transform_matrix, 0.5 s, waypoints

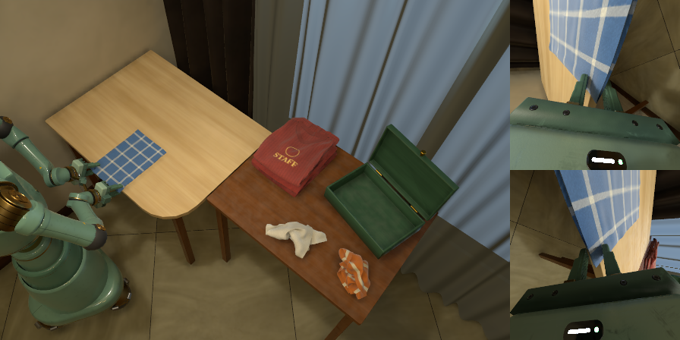R 403 -91 -1, 81 0 -58, 58 -1 81, 27. L 407 79 -2, 81 0 -58, -58 -1 -81, 28. Base. Camera 98 -1140 1615, 41 34 -84, 66 -75 2
right matrix: 0.000 0.581 0.814 0.403 1.000 -0.006 0.004 -0.091 0.007 0.814 -0.581 -0.001; gripper: 0.027
left matrix: 0.007 -0.584 0.812 0.407 -1.000 -0.006 0.005 0.079 0.002 -0.812 -0.584 -0.002; gripper: 0.028
base: 0.000 0.000 0.000

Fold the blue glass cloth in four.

right matrix: -0.002 0.582 0.813 0.394 1.000 -0.004 0.005 -0.091 0.006 0.813 -0.582 0.009; gripper: 0.009
left matrix: 0.007 -0.580 0.814 0.398 -1.000 -0.003 0.006 0.079 -0.001 -0.814 -0.580 0.009; gripper: 0.009
